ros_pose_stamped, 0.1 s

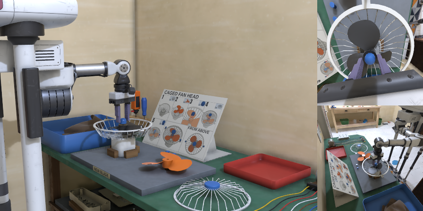R 682 290 183, 1 0 -100, -99 -15 -1, 40. Base. Camera -232 -1105 530, 61 77 -17, 78 -62 0
pose: {position: {x: 0.6816, y: 0.2899, z: 0.1828}, orientation: {x: -0.759, y: 0.651, z: -0.004, w: 0.006}}
gripper: {position: 0.0404}
base: {forward: 0.0000, left: 0.0000, turn_left: 0.000}

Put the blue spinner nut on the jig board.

pose: {position: {x: 0.6816, y: 0.2899, z: 0.1828}, orientation: {x: -0.572, y: 0.820, z: -0.006, w: 0.005}}
